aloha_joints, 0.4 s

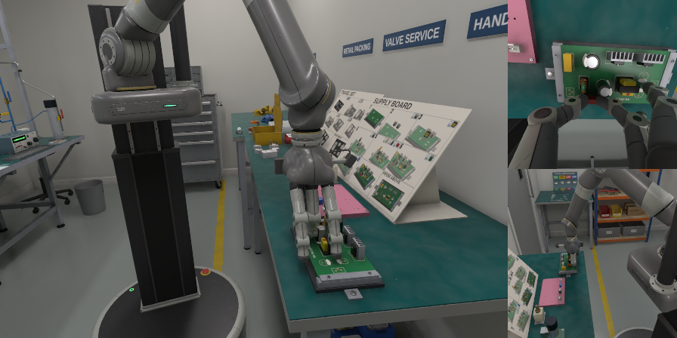R joints -41 51 -6 100 -3 33 38, 518 326 847, 4 -1 -100, 97 -23 4, 12, tips 0 -19 175, 30 95 176, 0 16 178, -30 95 176. Torso joints 845. Base. Camera 1007 62 1159, -91 28 -31, 31 95 -4
[-0.709, 0.888, -0.097, 1.738, -0.051, 0.571, 0.656, 0.08, 0.000, -0.019, 0.175, 0.030, 0.095, 0.176, 0.000, 0.016, 0.178, -0.030, 0.095, 0.176, 0.845, 0.000, 0.000, 0.000]

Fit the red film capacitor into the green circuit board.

[-0.709, 0.888, -0.097, 1.737, -0.051, 0.571, 0.656, 0.12, 0.000, -0.023, 0.175, 0.030, 0.095, 0.176, 0.000, 0.019, 0.178, -0.030, 0.094, 0.176, 0.845, 0.000, 0.000, -0.001]
